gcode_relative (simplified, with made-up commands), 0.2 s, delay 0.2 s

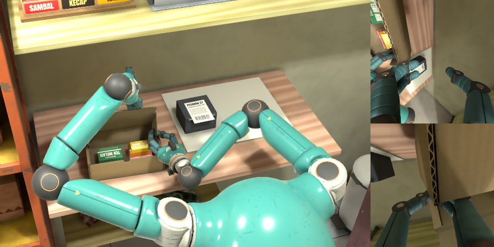R 524 139 980, 99 15 -6, -15 99 4, 0, tips 0 -7 144, 12 7 146, -12 6 146. L 528 204 1180, 69 -35 -63, 65 -7 75, 53, tips 0 36 145, 12 -34 147, -12 -34 147. Base. Camera -741 518 2194, 70 -27 -66, -34 -94 2

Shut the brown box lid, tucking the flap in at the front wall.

T2 G91 G1 X-12.1 Y1.2 Z-24.5 A-0.3 B-0.7 C0.1 S53.1
